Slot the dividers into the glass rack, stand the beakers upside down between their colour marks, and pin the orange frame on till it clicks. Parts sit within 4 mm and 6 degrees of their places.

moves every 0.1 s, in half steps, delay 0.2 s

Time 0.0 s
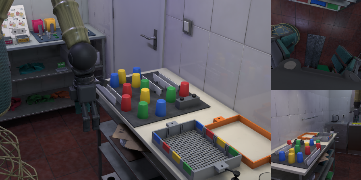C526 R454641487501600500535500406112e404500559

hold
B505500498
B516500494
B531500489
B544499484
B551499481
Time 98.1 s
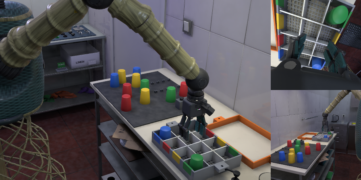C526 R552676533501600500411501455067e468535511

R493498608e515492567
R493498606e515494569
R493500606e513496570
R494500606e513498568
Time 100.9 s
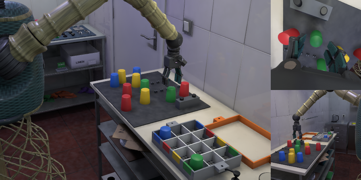C526 R546677648501600500411501455067e474543590

R500542500
R500532500
R500518500
R498508500
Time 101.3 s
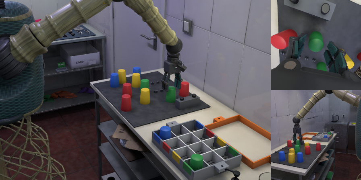C526 R546686648501600500411501454067e477549591

hold
hold
R500500500500500500476
hold
hold
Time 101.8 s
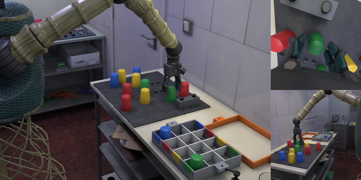C526 R546687648501600500411501455067e477549591

hold
R500498500
R500486500
R500468500500500500497
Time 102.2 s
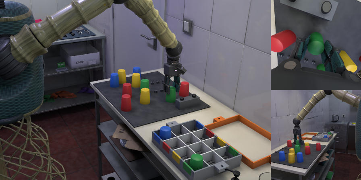C526 R546687648501600500411501455046e477549591

R500446492
R501428480
R508424456
R513432431e489456436
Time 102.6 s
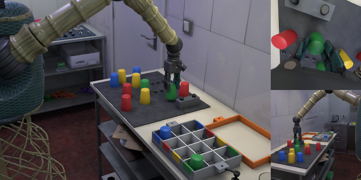C526 R546676646501600500411501455046e474542588

R516450411e495464424
R518466401e497472424
R518480395e499480426
R517488393e501486428
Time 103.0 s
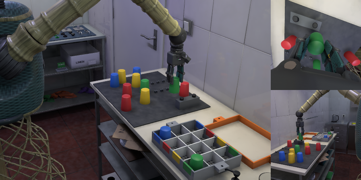C526 R550664628501600500411501455046e472534573

R519494393e501490430
R520500393e503496430
R520500393e501498430
R520498393e499498432
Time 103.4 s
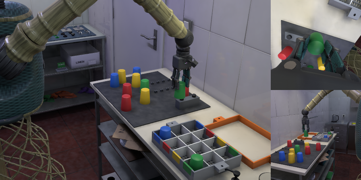C526 R554663604501600500411501454046e472531556

R518498393e497500432
R518500393e497504432
R518500393e497506432
R519498393e495508434
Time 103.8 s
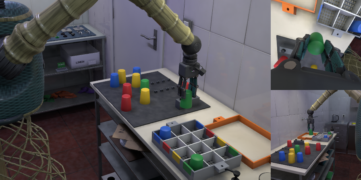C526 R558663580501600501411501455046e472532540

R519498393e495510434
R518498393e493510436
R518498395e493512438
R518498395e493516438
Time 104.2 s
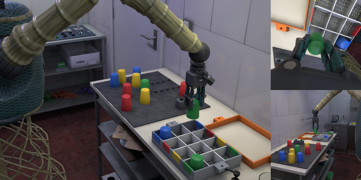C526 R561663559500600501411501454046e471534525

R519498393e493518440
R519498393e494520442
R518500395e494522444
R516502397e494524446
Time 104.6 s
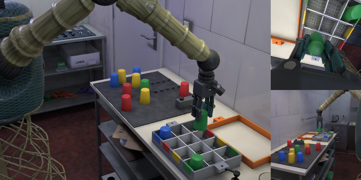C526 R566663532500600501411501454046e469538511

R514508407e498526454
R513518423e502530464
R510532448
R507540468
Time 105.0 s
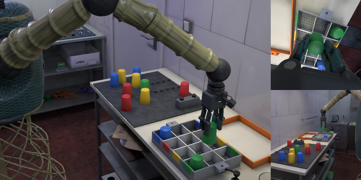C526 R569665511500600501411500454046e468544500

R501534484
R498524494
hold
R500500502
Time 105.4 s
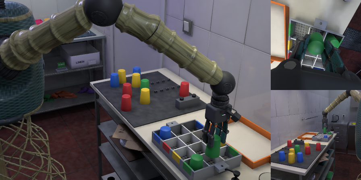C526 R570673506500600500411500454046e471549498

hold
hold
R498516502
R498532502
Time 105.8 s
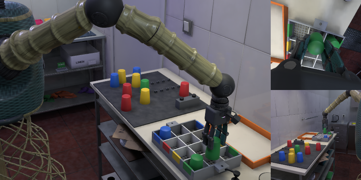C526 R570673506500600500411500455046e471549499

R498548502
R500552502e516530497
R498544500
R498526500
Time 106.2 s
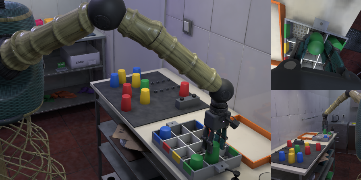C526 R570682507500600500411500454046e474554499

R498514504
R498506504
hold
R500500500500500500511
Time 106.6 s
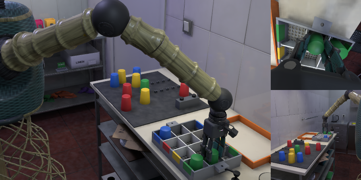C526 R570688506500600500411500455046e475556499

hold
hold
R498500502
hold
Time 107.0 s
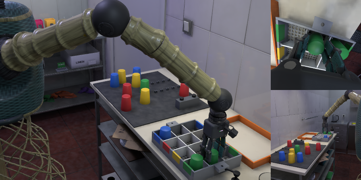C526 R570688506500600500411500455057e476557499

hold
hold
R500474502
R498450504
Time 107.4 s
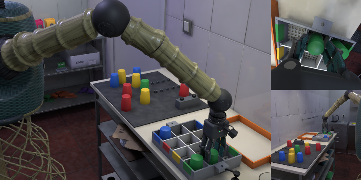C526 R570688506500600500411500455057e476557499

R495446514
R487458529
R480470555e489466518
R473482577e493464530
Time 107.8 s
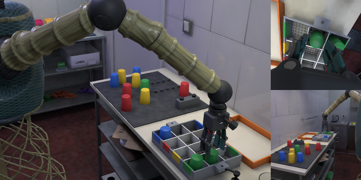C526 R568677511501600500411501455057e472550501

R466488594e498464544
R462492602500500500510e500466552
R462496604e500468556
R462500602e502472558
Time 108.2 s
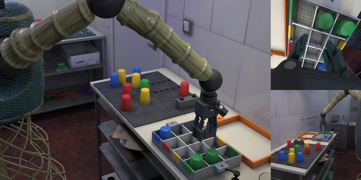C526 R561675532501600500411501455067e471542510

R462500602e502474558
R462498604e503476560
R462498604e501478564
R462498604e501482564
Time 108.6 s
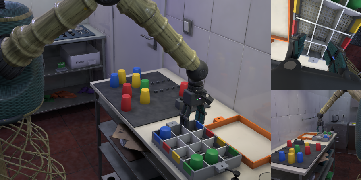C526 R553675554501600500411501455067e472535523

R464498604e499484564
R462500600e499484566
R462500602e499486568
R462498602e497488568
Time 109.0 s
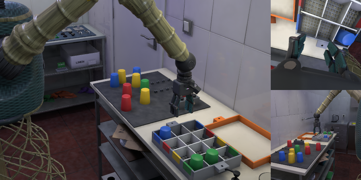C526 R546675574501600500411501455067e471531539

R462500602e495490568
R462500602e495492570
R464500602e493494570
R464500602e491496570
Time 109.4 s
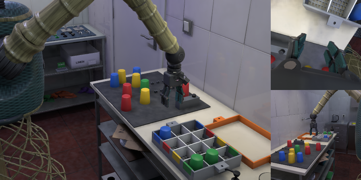C526 R537675600501600500411501455067e470528555

R462500602e489498571
R462498602e489500569
R462498602e487502569
R462500602e485504571
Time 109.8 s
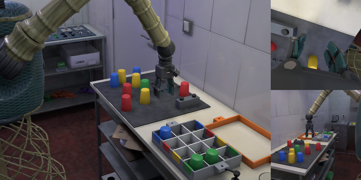C526 R530675620501600500411501454067e468528571

R462500602e485506569
R464500602e485508569
R464500600e483510569
R462500602e481512567
